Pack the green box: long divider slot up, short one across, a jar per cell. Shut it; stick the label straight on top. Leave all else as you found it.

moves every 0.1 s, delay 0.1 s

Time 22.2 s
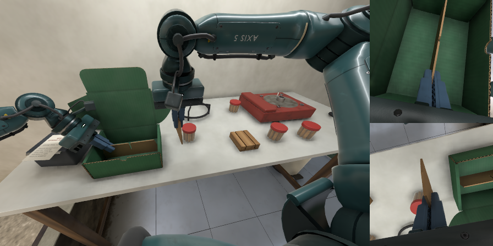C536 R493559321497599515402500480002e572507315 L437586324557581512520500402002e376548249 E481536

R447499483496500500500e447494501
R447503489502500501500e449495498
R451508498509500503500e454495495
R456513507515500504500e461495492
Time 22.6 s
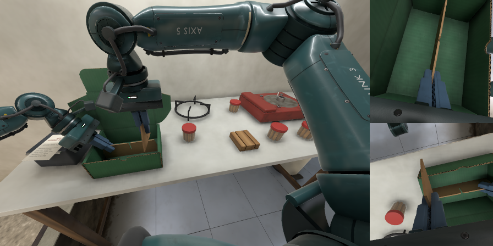C536 R471559314498599512402500480002e549504316 L437586324557581511520500402002e376548249 E481536

R464515513518499504500
R469514515520499505500
R475512514518500505500
R480510512515500504500
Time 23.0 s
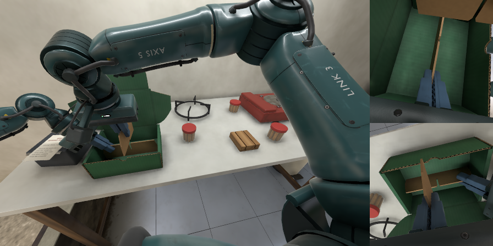C536 R456565319492593536402500480002e534503312 L437586324557581511520500402002e376548249 E481536

R488505508509500502500
R496502504
R500500501
hold
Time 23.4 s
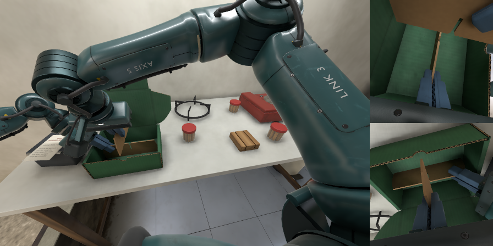C536 R452567322490588546402500480002e528502310 L437586324557581512520500402002e376548249 E481536

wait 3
R501500501
L501500500
hold
hold
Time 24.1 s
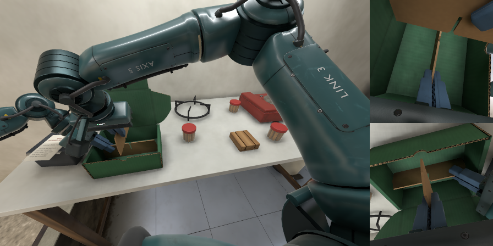C536 R452567322490588546402500480002e529502310 L437586324557581511520500402002e376548249 E481536

hold
R501507504501500500500
R502514508501501500500
R502517508
R501517504
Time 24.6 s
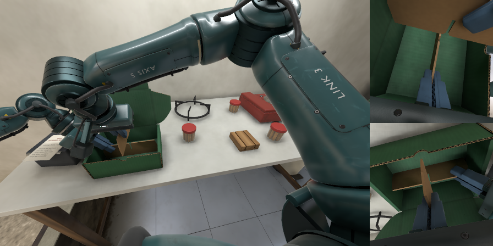C536 R452569324491588547402500480002e529504311 L437586324557581512520500402002e376548249 E481536

R500519501
R500522500
R500526499
R500529500
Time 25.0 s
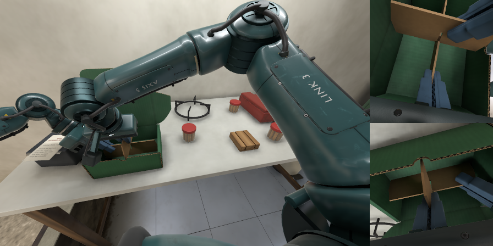C536 R452578325491588547402500481002e527507313 L437586324557581512520500402002e376548249 E481536

R500525500
R500518500
R500510500 L500500500
hold
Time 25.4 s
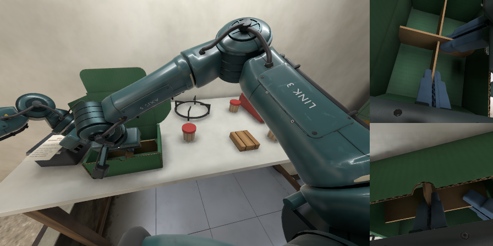C536 R453588324491588546402500481002e525512314 L437586324557581512520500402002e376548249 E481536

R500500500
hold
R500500500500500500540 L500500500500500500526
R500500500500500500540
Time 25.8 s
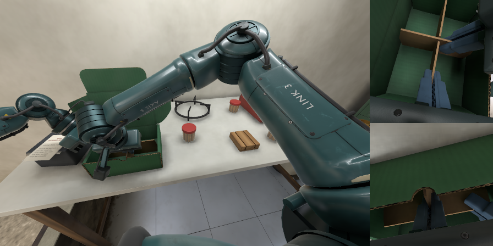C536 R452589324491588546402500481003e525512315 L437586325557581512520500402002e376548249 E481536

R500500500500500500540
R500500500500500500540
R500500500500500500534
hold
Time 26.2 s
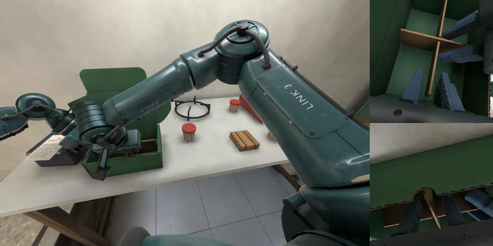C536 R452589324491588546402500481039e525512315 L437586325557581511520500402028e376548249 E481536

hold
hold
hold
hold
R500498499 L499499500
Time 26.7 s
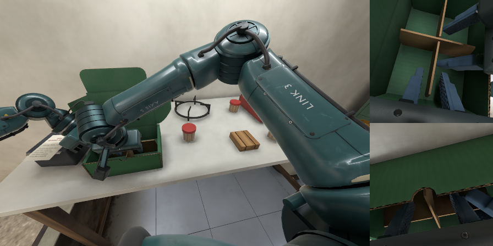C536 R452589324491588546402500481060e525512315 L437586325557581512520500402028e376548249 E481536

R501489495e502491495 L494491499
R502477490 L487481498
R504463485 L480470496
R507456485 L477464494
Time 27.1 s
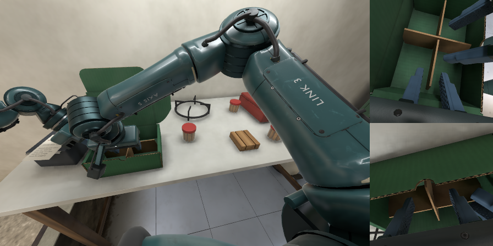C536 R453582321491588546402500481060e526508313 L433580324557581512520500402028e376546248 E481536

R520463497499496499500 L472464488499499502500e494482485
R534478511497492499500 L470467482498497505500
R543491523496490499500 L467472476498495508500
R546500528496490498500 L466478471498494509500
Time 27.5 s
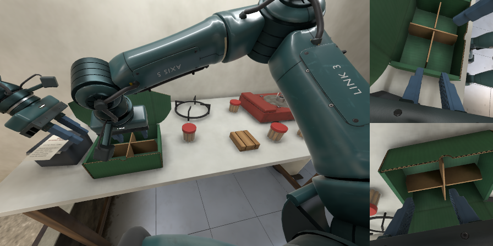C536 R463569322488589543404500473060e538502313 L421565318553584512523500403028e373540242 E481536

R546504530497489498500e558512509 L465480469497494509500
R548504531497489498500e559514504 L466480470497494509500
R548503530497489498500e556517500 L474484476498496507500
R548504530497489498500e554520497 L480489482498497505500
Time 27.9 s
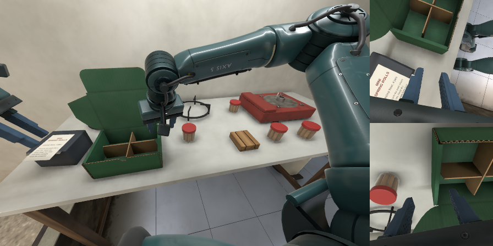C536 R483570335483592537409500458060e563507317 L407557305540590514532500405028e370536230 E481536

R546504529497489498500e549520494 L490494491498498503500
R544504528497490498500e543520492 L496498497
R535503522497492499500e531516492
R525502516498495499500
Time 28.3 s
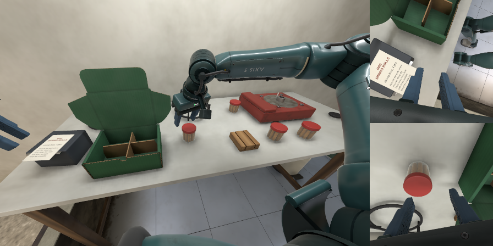C536 R502572346480593530417500445060e584516315 L403555301537592513534500406028e369535227 E481536

R513501508499497499500
hold
R500500500
hold
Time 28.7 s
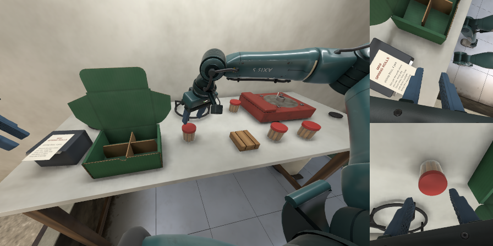C536 R507572349480594527419499441060e590519313 L403555301537592513534500406028e369535227 E481536

hold
hold
R497511501500500500516
R494522502
R493528504
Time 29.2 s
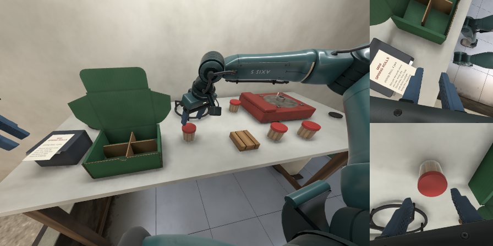C536 R506575350480594527419500441069e589519314 L403555301537592513534500406028e369535227 E481536

R493527506
R495525507
R496522506
R497512503
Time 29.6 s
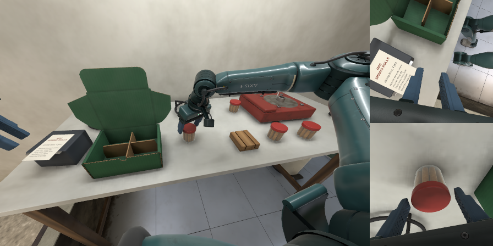C536 R504586352480594527419500441076e586523317 L403555301537592513534500406028e369535227 E481536

R499504501
R500500500
hold
R500500500500500500460
R500500500500500500460
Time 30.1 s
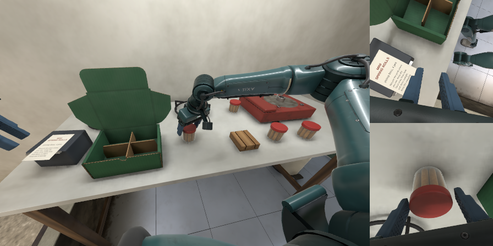C536 R503588352480594528419500441076e585525318 L403555301537592513534500406028e369535227 E481536

R500500500500500500460
R500500500500500500460
R500500500500500500490
R500500500500500500490
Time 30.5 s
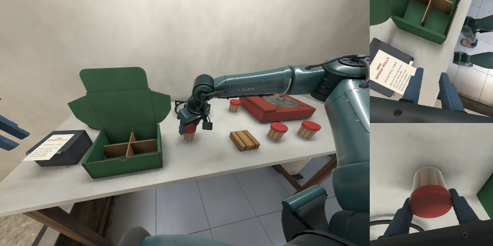C536 R503588352480594528419500441058e585525318 L403555301537592513534500406028e369535227 E481536

R500498500500500500490
R500487500
R500474500e500487495
R500459500
R498451497
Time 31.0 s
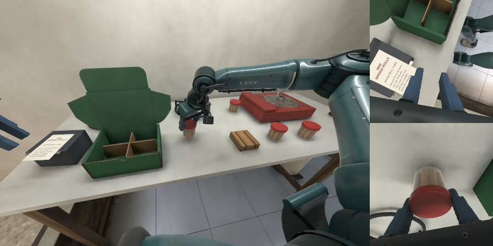C536 R504581352480594528419500442058e586522317 L403555301537592513534500406028e369534227 E481536

R489457487500503500500
R479470475500506500500
R470484466500508499500e472477501
R463494463500509499500e463476502
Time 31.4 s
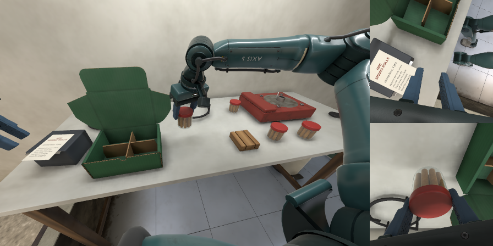C536 R498565346481594529416500446058e582514315 L403555301537592513534500406028e369534227 E481536

R455500470500510500500e453480504
R449501480500510501500e445485504
R446502491500510501500e441491502
R444502498500509500500e439496500
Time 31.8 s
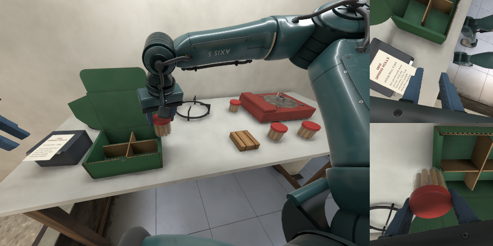C536 R478564335486594531409500459058e563506316 L403555301537592513534500406028e369535227 E481536

R444502502500509500500e439501497
R444502503500509501500e441505494
R445502503500509501500e441509490
R448502503500509501500
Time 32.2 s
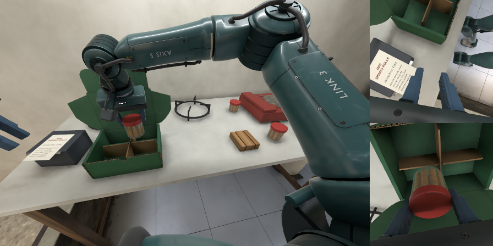C536 R454565335491594532404500472058e536506315 L403555301537592513534500406028e369535227 E481536

R459501503501507501500
R470501503501504501500
R485500502500502500500
R495500502500501500500
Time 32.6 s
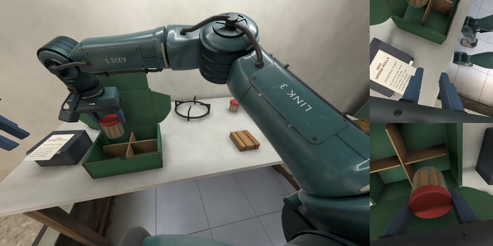C536 R438566336493594533402500481058e517510310 L403555301537592513534500406028e369535227 E481536

R500499501
hold
R501501501
R500508503500499500500
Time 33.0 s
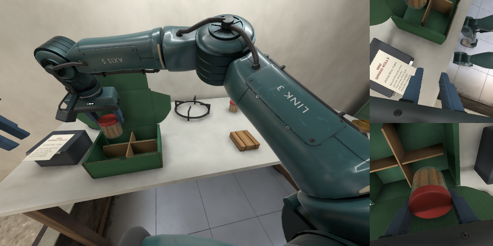C536 R438566336494594534402500482058e515511309 L403555301537592513534500406028e369535227 E481536

R500517505500498500500
R500524504
R500527501
R500530499
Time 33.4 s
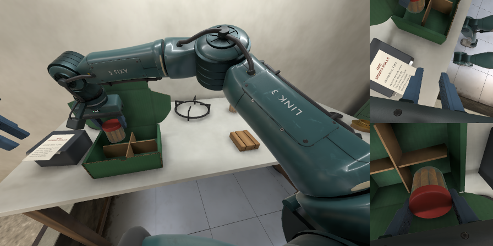C536 R438574338493594533402500480058e516514311 L403555301537592513534500406028e369535227 E481536

R500531500
R500526500
R500519500
R499509500
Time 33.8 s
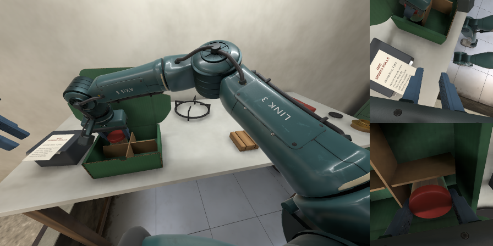C536 R438585337493594533402500480058e515519313 L403555301537592513534500406028e369535227 E481536

hold
R500500500
hold
R500500500500500500510
R500500500500500500509
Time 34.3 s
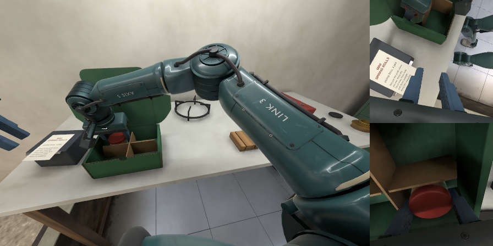C536 R438587338493594533402500480058e514520313 L403555301537592513534500406028e369535227 E481536

hold
hold
R500498500
R500487499
R501474498
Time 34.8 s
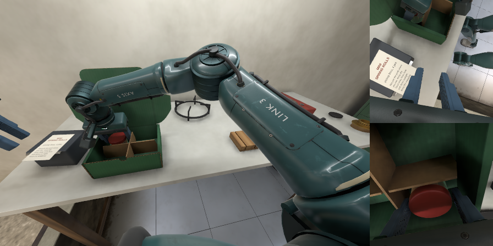C536 R438587338493594533402500480067e514520313 L403555301537592513534500406028e369535227 E481536

R505461496e507478494
R511455493500501500500
R527463490500502500500
R544478489500504500500
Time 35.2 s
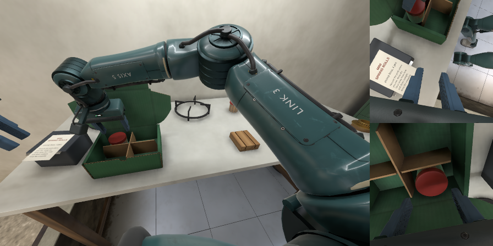C536 R440572336493594534402500480067e518512311 L403555301537592513534500406028e369535227 E481536

R553488490500505500500
R556491489500505499500
R555493489500505499500e549485500
R556494490499506499500e550487497
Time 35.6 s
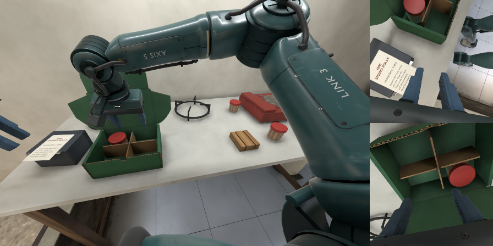C536 R460565331495594534401499486067e537503313 L403555301537592513534500406028e369535227 E481536

R557494494499506499500e552491497
R557494499500506499500e552496496
R556495508500506500500e553502496
R553497518499506499500e550508496
